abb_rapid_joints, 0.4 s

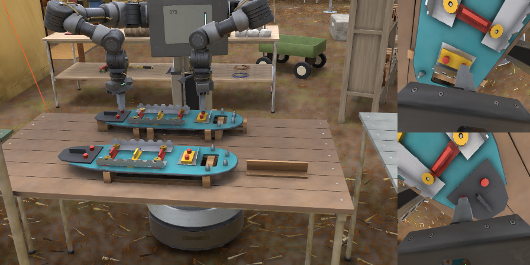R joints 103 43 -123 135 -66 -10 127, 371 -289 83, 0 0 -100, 78 -63 0, 0. L joints 100 6 -112 111 -67 2 -72, 429 56 90, 0 1 -100, -100 -7 0, 0. Torso joints 729. Base. Camera 2114 62 734, -91 -1 -41, 0 100 -3
T_ROB_R: MoveAbsJ [103.1,43.4,-122.7,135.4,-66.4,-9.6,126.5], vmax, fine, tool0;
T_ROB_R: g_MoveTo 0.0;
T_ROB_L: MoveAbsJ [99.9,5.8,-112.4,111.2,-66.9,1.9,-72.1], vmax, fine, tool0;
T_ROB_L: g_MoveTo 0.0;
Set_torso [728.5];
Set_base [0.0,0.0,0.0];

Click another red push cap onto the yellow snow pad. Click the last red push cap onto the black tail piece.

T_ROB_R: MoveAbsJ [100.9,43.3,-123.0,133.5,-65.7,-10.9,124.5], vmax, fine, tool0;
T_ROB_L: MoveAbsJ [98.2,5.4,-113.4,109.5,-66.3,0.9,-73.5], vmax, fine, tool0;
Set_torso [727.2];
Set_base [0.1,0.0,0.0];
